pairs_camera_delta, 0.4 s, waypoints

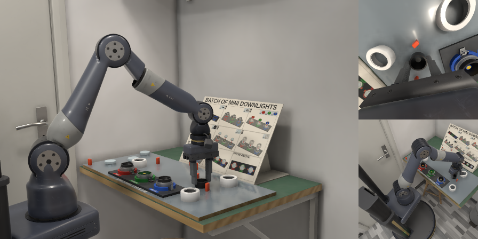R 73 197 1384, 2 99 16, -86 10 -50, 45. Base. Camera 453, -3 -99 -16

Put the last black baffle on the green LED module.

position x=-3 y=-11 z=-1 grip=-10 | base forward=+0 left=+0 turn_left=+0.0
